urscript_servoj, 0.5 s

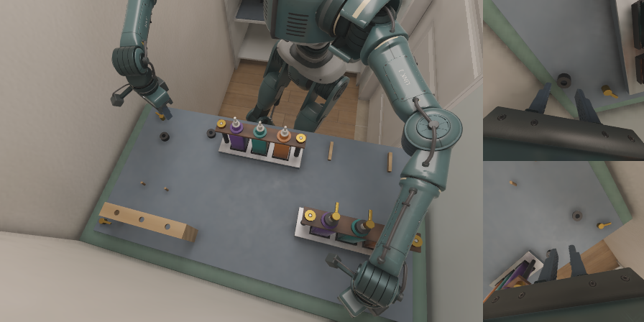R joints 105 12 -108 64 -70 84 41, 558 -60 181, -1 0 -100, 14 -99 0, 22. L joints 93 63 -117 45 94 -68 66, 481 672 69, 3 26 -96, -99 13 0, 47. Torso joints 428. Base. Camera 608 463 783, -19 -36 -91, -77 64 -9
servoj([1.8338, 0.2031, -1.8891, 1.1177, -1.2179, 1.4582, 0.7081]) # right
rq_move(204) # right
servoj([1.6288, 1.0930, -2.0381, 0.7786, 1.6404, -1.1857, 1.1550]) # left
rq_move(147) # left
set_torso([0.428])
set_base([0.000, 0.000, 0.0000])

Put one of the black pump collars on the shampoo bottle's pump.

servoj([1.8342, 0.2035, -1.8891, 1.1188, -1.2181, 1.4581, 0.7089]) # right
servoj([1.4905, 1.0314, -1.9969, 0.6341, 1.7099, -1.1147, 1.0803]) # left
set_base([0.000, 0.000, 0.0002])
